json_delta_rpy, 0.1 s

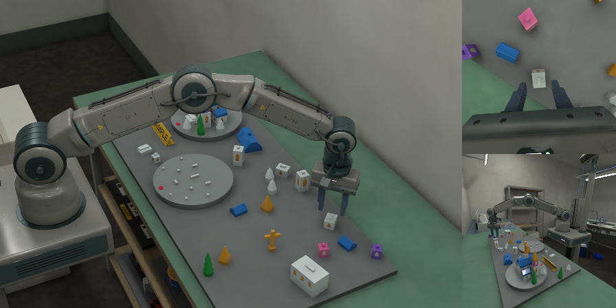R 701 -253 894, 0 0 -100, -69 72 0, 45. Base. Camera -89 -1307 2052, 35 71 -61, 90 -44 0

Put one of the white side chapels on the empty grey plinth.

{"arm": {"position": {"x": 0.1, "y": 0.1, "z": -7.1}, "rotation": {"roll": -0.1, "pitch": 0.1, "yaw": -0.5}}}
